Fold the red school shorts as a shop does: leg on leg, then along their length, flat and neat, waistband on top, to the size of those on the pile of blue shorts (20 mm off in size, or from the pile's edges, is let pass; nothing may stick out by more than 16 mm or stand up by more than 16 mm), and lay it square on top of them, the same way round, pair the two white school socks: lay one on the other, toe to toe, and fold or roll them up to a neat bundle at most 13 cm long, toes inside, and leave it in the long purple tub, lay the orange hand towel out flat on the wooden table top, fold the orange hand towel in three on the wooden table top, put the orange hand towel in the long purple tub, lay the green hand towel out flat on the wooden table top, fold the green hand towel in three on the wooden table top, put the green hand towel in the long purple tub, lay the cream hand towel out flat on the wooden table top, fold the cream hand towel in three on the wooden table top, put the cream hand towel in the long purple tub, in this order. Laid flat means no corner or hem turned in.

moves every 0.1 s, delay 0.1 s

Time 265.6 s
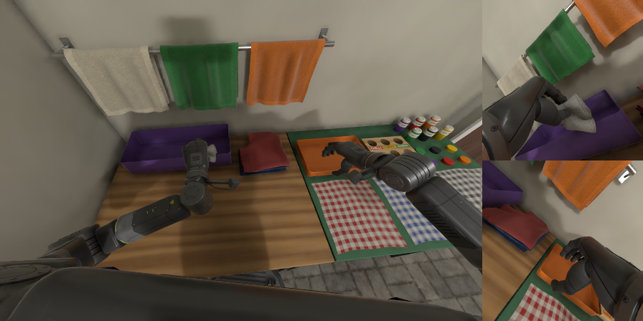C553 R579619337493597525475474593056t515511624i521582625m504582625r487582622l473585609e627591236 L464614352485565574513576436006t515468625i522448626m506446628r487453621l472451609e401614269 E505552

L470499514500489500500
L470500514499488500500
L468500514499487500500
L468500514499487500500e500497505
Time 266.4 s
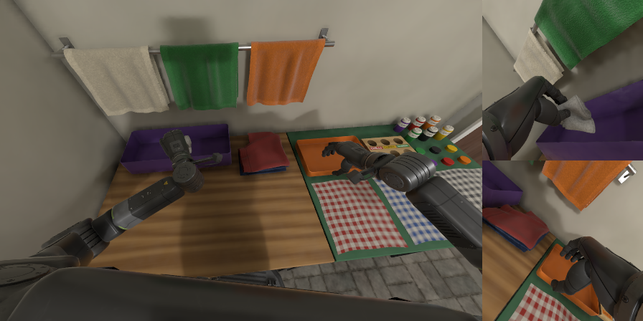C553 R579619337494597525475474593056t515511624i521582625m504582625r487582622l473585609e627591236 L437615363460566563536575444006t514468625i522448626m506446628r487453621l472451609e401612273 E505552

L465500515499482500500
L465501515500482499500
L464502514500482499500e509498514
L464503513500481499500e509497515
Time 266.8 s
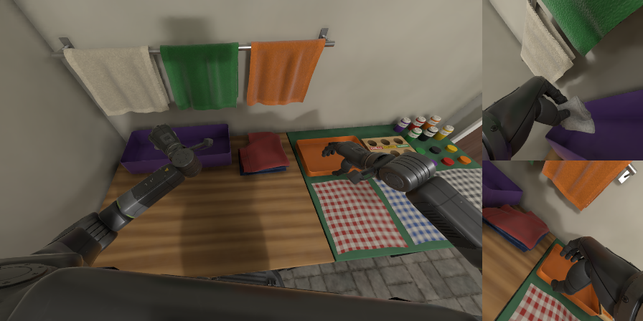C553 R579619337494597525475474593056t515511624i521582625m504582625r487582622l473585609e627591236 L422616369446567551549574454006t513468625i522448626m506446628r487453621l472451609e405612277 E505552

L465504513501481499500
L465507513502482499500
L466509512503482499500
L467511511503482499500
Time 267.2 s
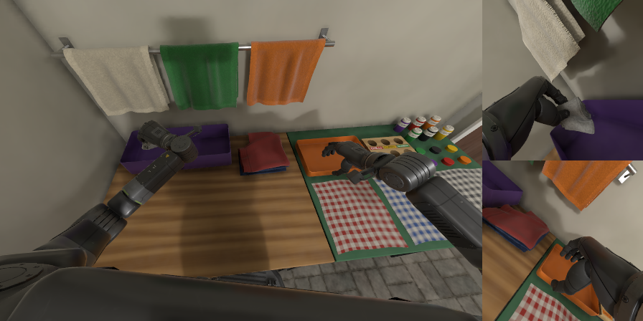C553 R579619337494597525475474593056t515511624i521582625m504582625r487582622l473585609e627591236 L409618373437567538559574468006t513468625i522449626m507446628r487452622l472451609e409612282 E505552

L469512511504483499500
L471513510504484499500
L475513509504486499500
L482513507503488499500
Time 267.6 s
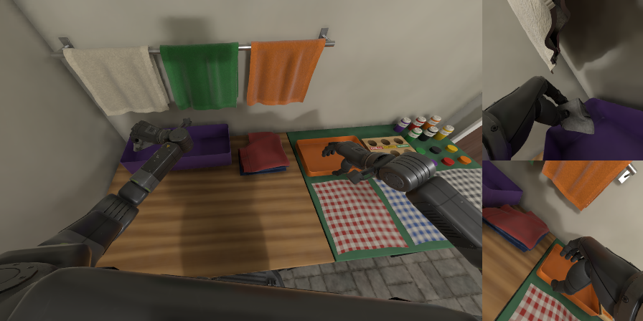C553 R579619337494597525475474593056t515511624i521582625m504582625r487582622l473585609e627591236 L395623377430567525566574487005t512468625i522449626m507446628r487452622l472451609e415610288 E505552

L487513505502491500500
L491512504501493500500
L492512503501494500500
L494512503501495500500t508461482
